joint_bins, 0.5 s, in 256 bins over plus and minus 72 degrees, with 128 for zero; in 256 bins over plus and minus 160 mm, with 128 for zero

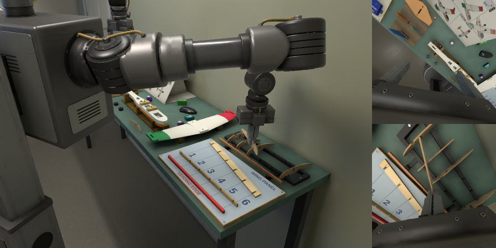R joints 111 68 -126 109 -72 2 96, 425 -489 73, 0 0 -100, 56 -83 0, 2. L joints 123 11 -129 70 -72 41 144, 624 200 275, 0 0 -100, 0 -100 0, 110. Torso joints 762. Base. Camera -375 -668 548, 78 42 -46, 47 -88 0

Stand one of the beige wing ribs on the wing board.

129 125 126 141 131 125 40 0 128 128 128 128 128 127 128 255 130 128 128 128
